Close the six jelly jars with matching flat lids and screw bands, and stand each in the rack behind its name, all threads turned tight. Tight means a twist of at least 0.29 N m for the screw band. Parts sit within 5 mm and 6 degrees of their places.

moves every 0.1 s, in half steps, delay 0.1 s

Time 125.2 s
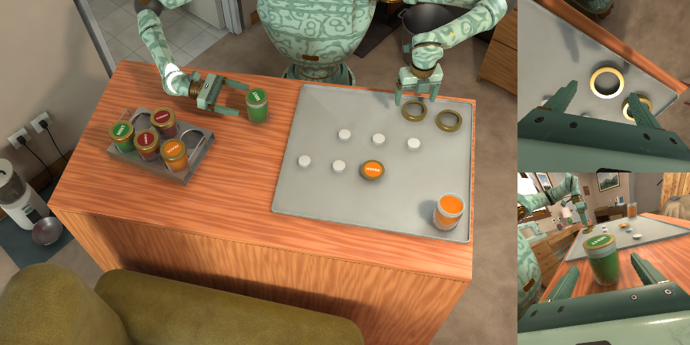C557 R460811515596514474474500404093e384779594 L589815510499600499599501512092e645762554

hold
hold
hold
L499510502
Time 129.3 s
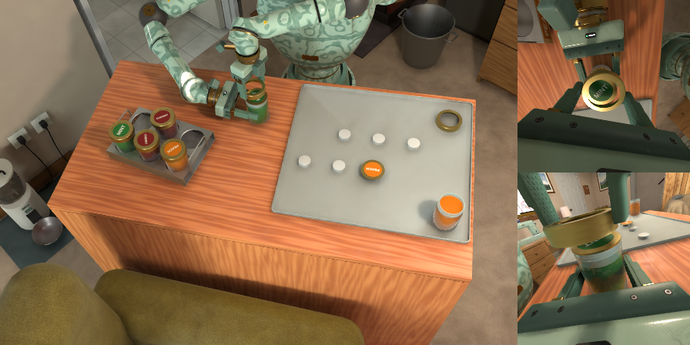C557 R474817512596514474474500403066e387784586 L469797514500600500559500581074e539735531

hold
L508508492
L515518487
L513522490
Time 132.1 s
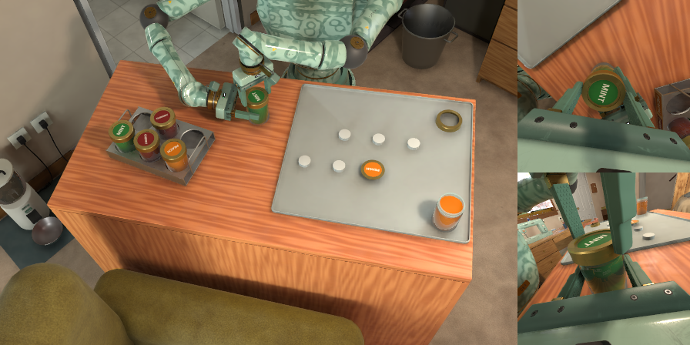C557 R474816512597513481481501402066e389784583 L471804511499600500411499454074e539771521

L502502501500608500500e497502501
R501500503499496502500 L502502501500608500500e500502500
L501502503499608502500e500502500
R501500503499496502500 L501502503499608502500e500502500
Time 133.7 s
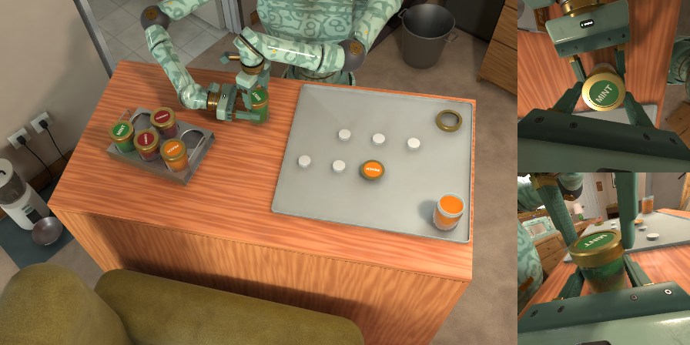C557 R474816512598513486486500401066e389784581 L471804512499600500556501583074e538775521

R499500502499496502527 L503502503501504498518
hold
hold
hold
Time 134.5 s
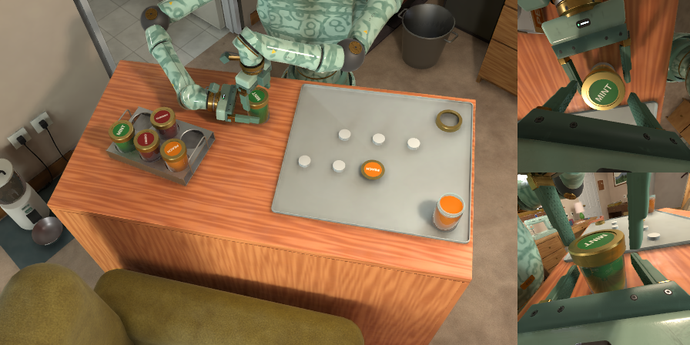C557 R474817512598514488488500401093e390784581 L471803512500600500557500582092e538774521

L552480466494462508497
L575496448492446514500
R502498501501500503500 L590508439491436516500
R502496501502498514500e499472493 L597516438490432517500
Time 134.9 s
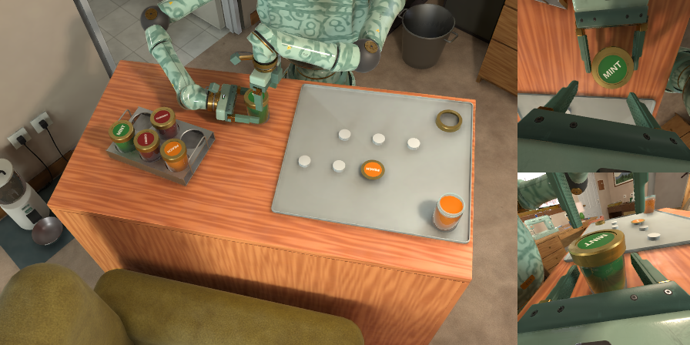C557 R474817512598514488488500401093e390784581 L481799505494600495534507594089e551772516

R501494503503496528500 L601520435487430519500
R501490503506496546500 L603522434487428519500
R502486501507498564500 L602524433489428519500e604536507
R500482500510506577500 L604522432490430522497e598540515
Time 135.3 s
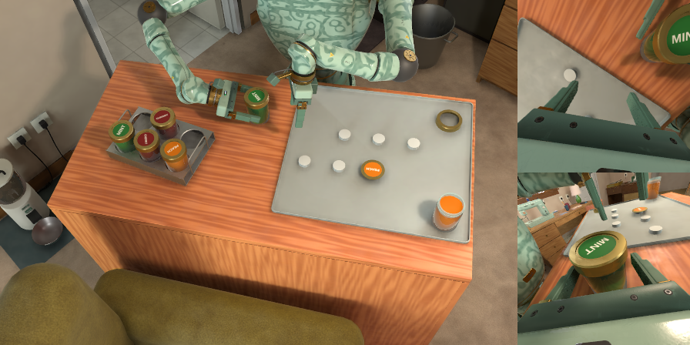C557 R474816513593534491490500401093e389774579 L503804491486597480480517597089e577779512

R496482498513516580500 L607522431488430523500e595538522
R495482498512526571500e561358477 L607522431488430523500
R495486498512530558500e558396482 L606522433488432523500
R496490500511528540500e544440484 L603522436488434523500
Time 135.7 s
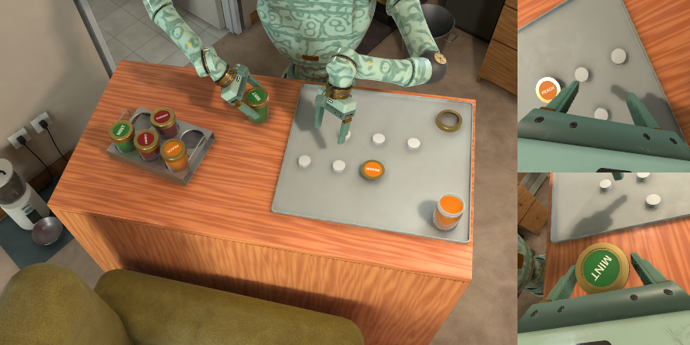C557 R473812512560579488479501402093e398744573 L526808476483592464431515571086e598787517

R498494499508522526500e529468489 L597522438486438522500
R500496500503512512500 L584516448487448520497
R501498503 L568512460488458517500
L545508472491472511500
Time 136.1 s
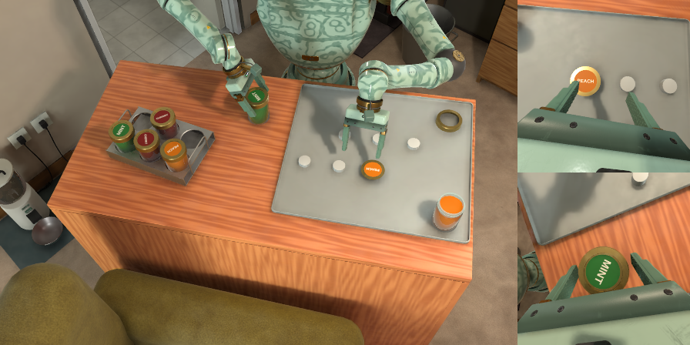C557 R473811512539591484464500407093e405735571 L546813463487585449405505532083e612793524

L527506484495482507500
L515502491
hold
hold
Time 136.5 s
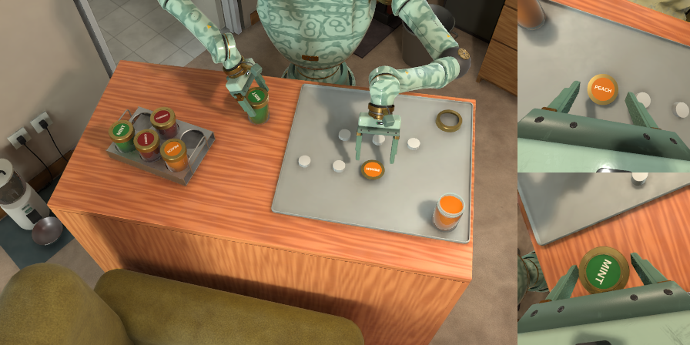C557 R473811512539591484464500407093e405735571 L554814458490582444401500517083e616794527

hold
hold
L499498502
L497498501
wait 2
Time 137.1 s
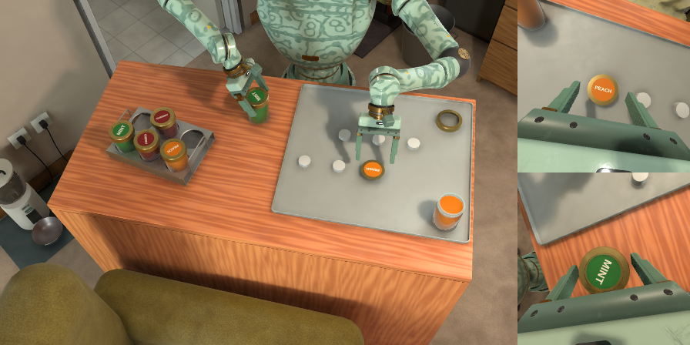C557 R473811512539591485464500407093e405735571 L553814458490582444401500517083e615794526

hold
L499516497
L498532490
L498540490
R500500500 L498536495
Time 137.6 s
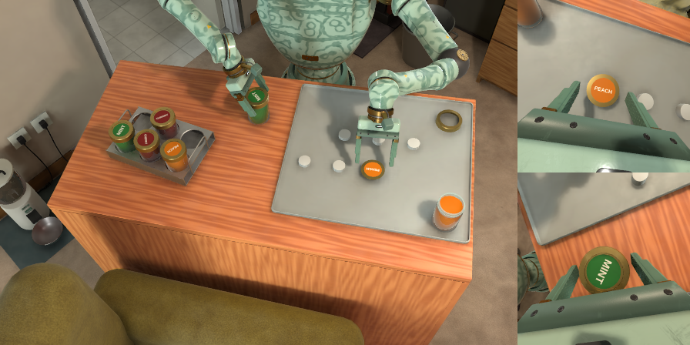C557 R473811512539591485464500407093e405735571 L553818457491582444401500517083e615796527

L499522497
L500508500
hold
hold
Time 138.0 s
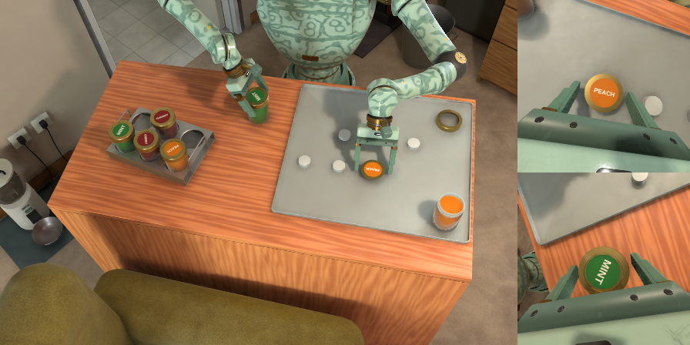C557 R473811512539591485464500407093e405735571 L553823456490582444401500517083e614798527

R499498502500500500470 L499498502500500500478
hold
hold
R500498500
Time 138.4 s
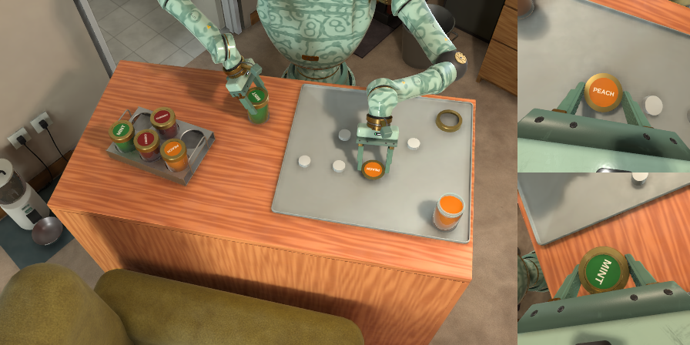C557 R473811512539591485464500407074e405735571 L553823456491582444401500517066e614798527

R500496500 L502496501
R500484500 L502484501499500502492
R500472500 L503466497499498502500
R501462503 L517446492500496500500
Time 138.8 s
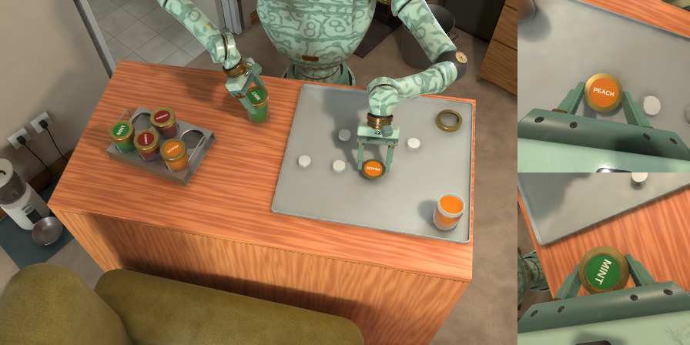C557 R473810512539591485464500407074e405735571 L553821455490582443401500517066e615798527

R499460502 L531434483500494500500
R499472502 L551434470500490500500
L568440460501486498500
L582450453501484498500
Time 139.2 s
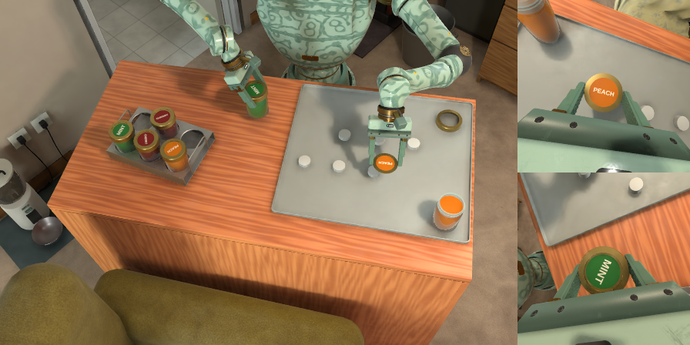C557 R473804512539591485464500407074e405732573 L561808450494582443401500511066e616791525

L588458449500484500500
L593466447498482499500
L593472447498482499500
L582476453498484499500
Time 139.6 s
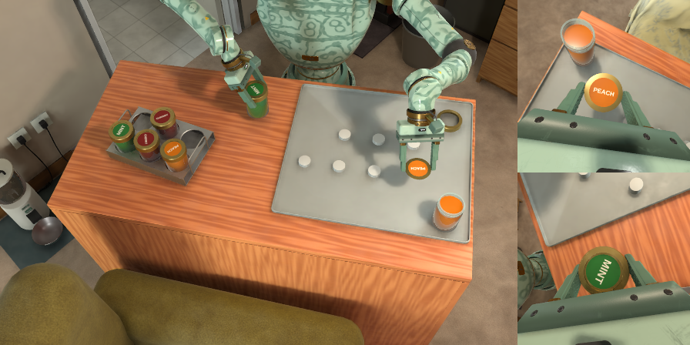C557 R473804512539591485464500407074e405732573 L581799439501582443400500498066e617785525

L565482463498486499500
L544486476498490499500
L528490486498494499500
L514494493
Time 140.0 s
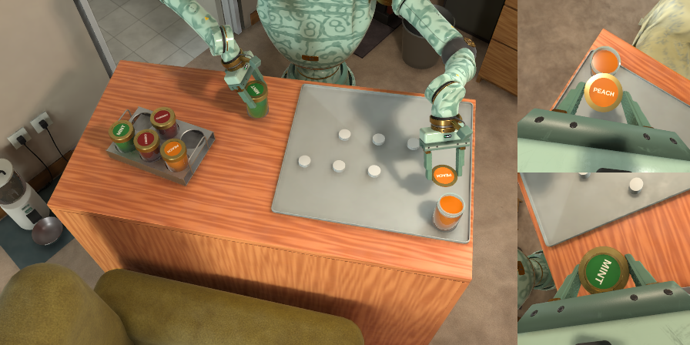C557 R473804512539591485464500407074e405732573 L593795431506582443401499489066e616782523

hold
hold
hold
R488494503500508500500 L500502489
R472492503500520500500e480504522 L503506473501500498500
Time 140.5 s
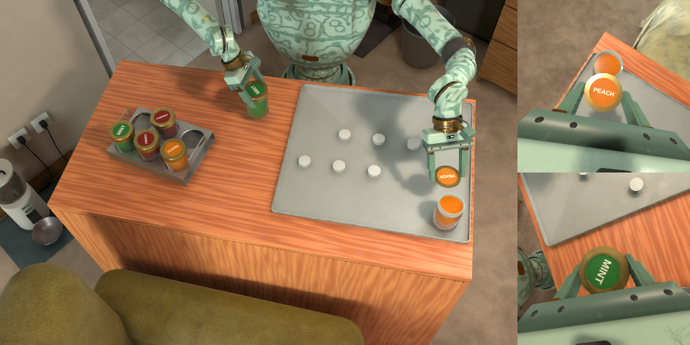C557 R473804512539591485464500407074e405732573 L594795431506582443401500489066e615781523

R455492504500532500500e466514533 L503508460
R438492507500544500500e456520546 L501508452
R419488510500560500500e446534557 L501512459
R401486511501574498500e444540567 L501510468
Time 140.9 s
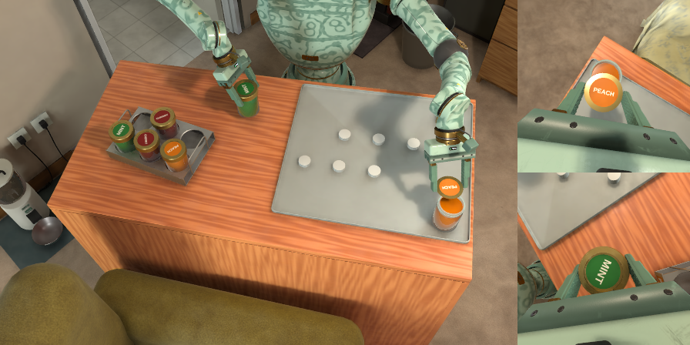C557 R463803512534591476443500418074e399735580 L595797422507582444401500489066e607779519

R382486514501584498500e451540572 L502510475
R373486516500592500500e458540571 L503510479500500500500
R368486516500596500500e468534562 L502510486
R367484518500596500500e476534550 L501506492
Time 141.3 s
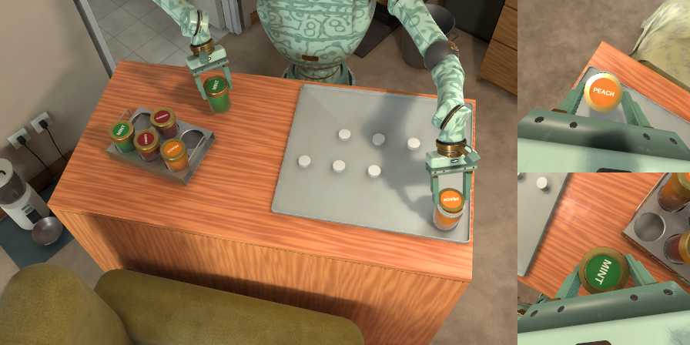C557 R438800515514591460406500466074e387744595 L595800416507582444401500489066e600776516

R364484516500598500500
R363484514500598500500 L500502500500500500512
R366484506500598500500
R372484498500596500500
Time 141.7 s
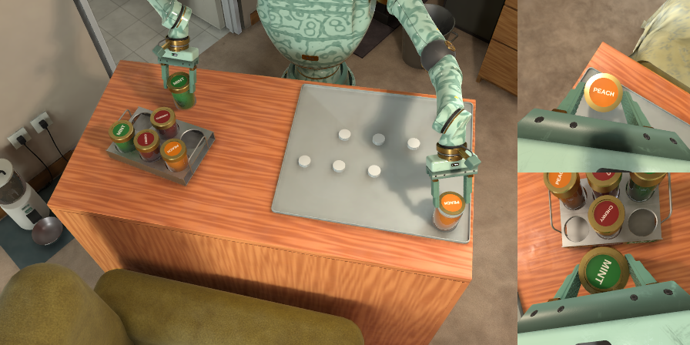C557 R409798518484591461407500537074e384749604 L596801414507582443401500488067e599775515

R390486477502586501500 L502500501
R413486459502570501500
R437492450499552502500
R456500450499538502500
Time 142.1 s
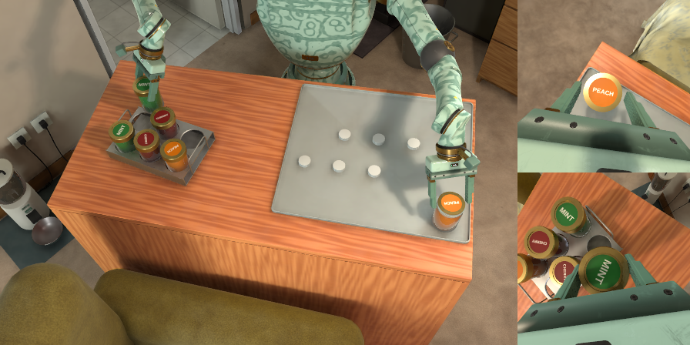C557 R385796514465591479448500585074e386746596 L595801414507582443401500488078e598775515

R474506465499522502500
R489512480499510502500
R497508492499504502500
R501498498500502500500
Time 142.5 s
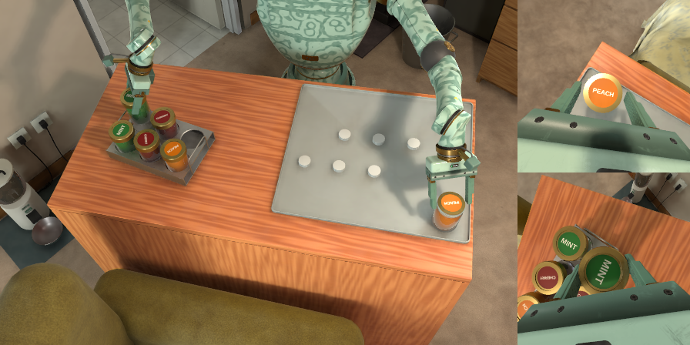C557 R378798506460591486466500594074e390746586 L595801414507582443401500488078e598775515

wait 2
R501496503
hold
L503498503
hold
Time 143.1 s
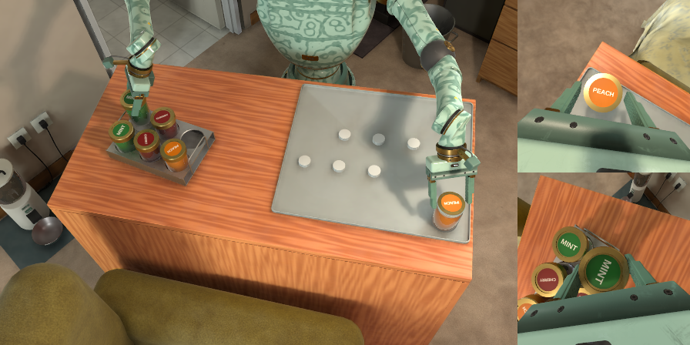C557 R378798505460591486466500594074e390746585 L595801414507582443401500488078e598775515

hold
hold
R503506499 L502510501
R503516497 L502524501
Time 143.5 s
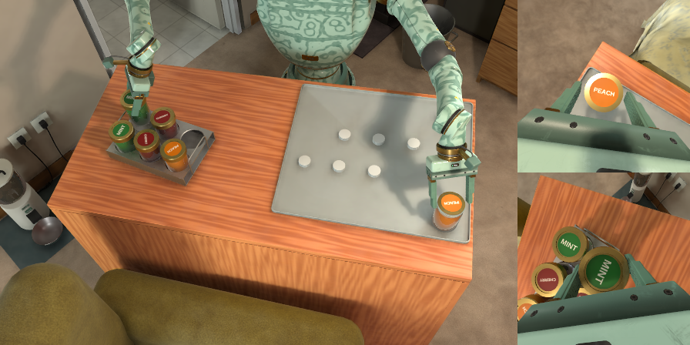C557 R378799505460591486466500594074e390746585 L596801414507582443401500488078e599775515

R503524499 L503540499
R502526501 L503548499
R501528503 L502546501
R502530501 L502538501
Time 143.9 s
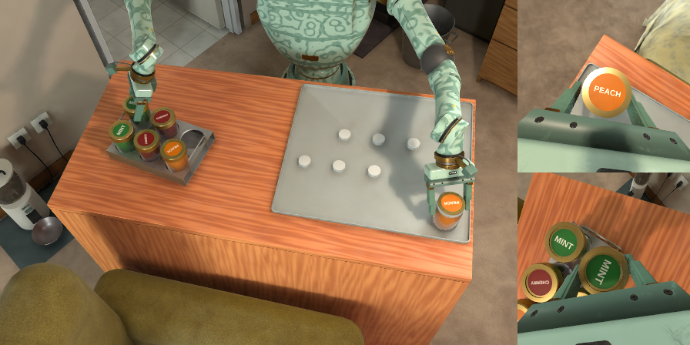C557 R378805505460591486466500594074e390748585 L596811414507582444401500488078e599779516

R501524503 L502520501
R501516503 L501506503
L501500503
hold
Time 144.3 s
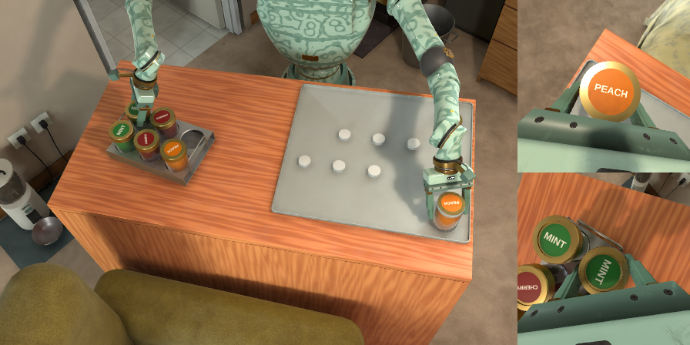C557 R378810505460591486466500594074e389751584 L596815414507582443401500488078e599782516

hold
L499498502499500502478
hold
hold
